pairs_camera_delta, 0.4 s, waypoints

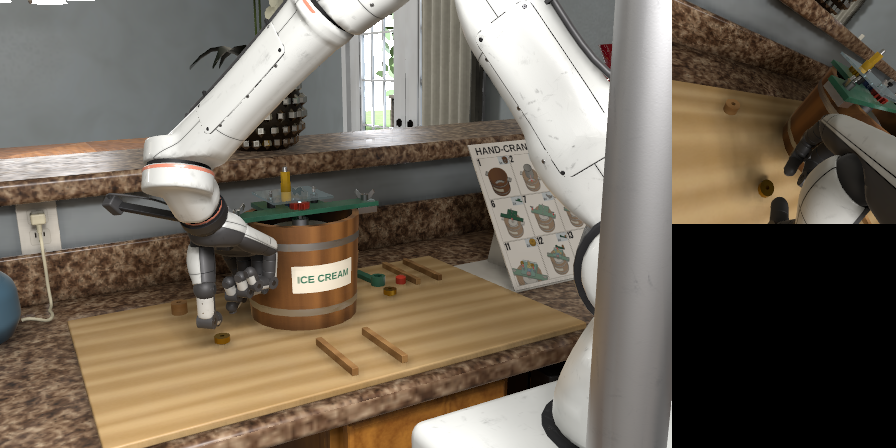R -168 147 1010, 2 97 24, 30 -24 92, 19, tips 24 38 155, 24 95 157, 9 62 106, -14 58 94, -30 56 85. Base. Camera 430, -3 -97 -24

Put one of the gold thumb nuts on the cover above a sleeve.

position x=-5 y=+39 z=+20 rotation rx=-0.2 ry=+1.8 rz=+0.5 grip=+1 thumb thumb_x=+0 thumb_y=+0 thumb_z=+0 index index_x=+0 index_y=+0 index_z=+0 middle middle_x=+0 middle_y=+0 middle_z=+0 ring ring_x=+0 ring_y=+0 ring_z=+0 little little_x=+0 little_y=+0 little_z=+0 | base forward=+0 left=+0 turn_left=+0.0
